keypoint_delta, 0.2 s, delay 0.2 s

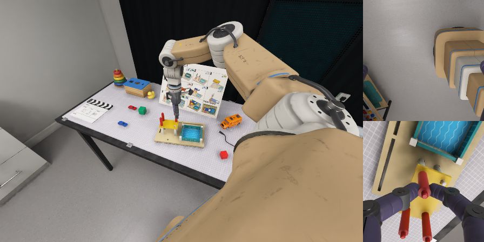R -28 488 532, 1 100 -5, 19 -5 -98, 6, tips 0 -11 145, 0 12 146. L -522 243 -108, 0 100 0, 64 0 77, 126, tips 0 75 146, 0 -74 147. Base. Head -50 45. Camera 1379, 0 71 71, 100 0 0

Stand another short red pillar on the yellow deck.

R501507500500501494498501506t500529482i500456466 L500500500 B500500500 E501500
